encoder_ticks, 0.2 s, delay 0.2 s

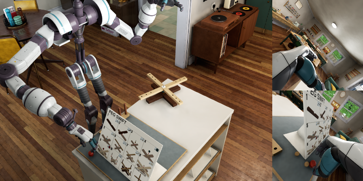R joints 69 75 -78 89 80 -34 2, 682 -549 89, 2 -1 -100, 97 24 1, 46, tips 21 25 153, 33 91 154, 9 92 154. L joints 17 38 47 131 68 -71 79, 518 488 561, 68 -72 -12, -73 -68 -2, 119, tips 21 14 152, 30 -130 154, 6 -130 154. Torso joints 554. Base. Camera 1613 -1043 1329, -54 55 -64, 74 67 -6
2836,2899,1163,3059,2961,1657,2065,46,21,25,153,33,91,154,9,92,154,2239,2482,2583,3538,2825,1242,2944,119,21,14,152,30,-130,154,6,-130,154,554,0,0,2048

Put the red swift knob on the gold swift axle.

2827,2893,1161,3050,2960,1666,2063,46,22,26,153,34,91,154,9,92,154,2239,2482,2584,3538,2825,1242,2944,119,21,13,152,30,-130,154,6,-130,154,554,0,0,2048
